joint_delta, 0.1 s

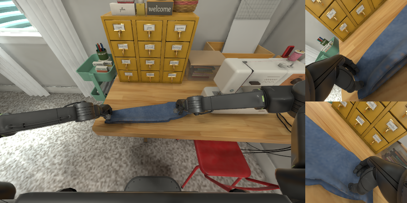R joints 99 46 -124 119 -141 55 -90, 498 -157 766, 0 0 -100, 100 10 0, 27, tips 13 20 104, 17 60 105, 3 60 105, -11 59 102, -23 61 92. L joints 89 70 -113 127 36 -57 77, 458 255 766, 0 0 -100, -100 0 0, 24, tips 13 -21 104, 18 -58 105, 3 -58 104, -11 -58 102, -23 -59 92. Torso joints 601. Base. Camera 130 1 1268, 66 0 -75, 0 -100 0

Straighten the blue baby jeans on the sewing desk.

R498501499504496503503517t500489500i501508500m500508501r500504500l500503500 L497501499502498499502514t500509500i500493500m501493501r500497500l500496500 B500500500
